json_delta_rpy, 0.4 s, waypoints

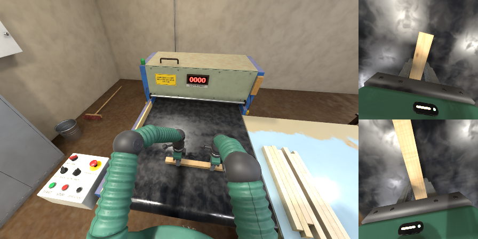R 572 -101 136, 0 -1 -100, 100 6 0, 36. L 559 118 136, 0 0 -100, 100 6 0, 36. Base. Head 12 42. Camera 117 18 922, 73 15 -67, 21 -98 0

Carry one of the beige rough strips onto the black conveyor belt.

{"right": {"position": {"x": -0.1, "y": 0.1, "z": -2.8}, "rotation": {"roll": 0.1, "pitch": -0.2, "yaw": 0.0}, "grip": 0.00}, "left": {"position": {"x": -1.1, "y": -0.1, "z": -3.0}, "rotation": {"roll": -0.1, "pitch": 0.1, "yaw": 0.1}, "grip": 0.23}, "base": {"forward": 0.0, "left": -0.1, "turn_left": 0.0}}
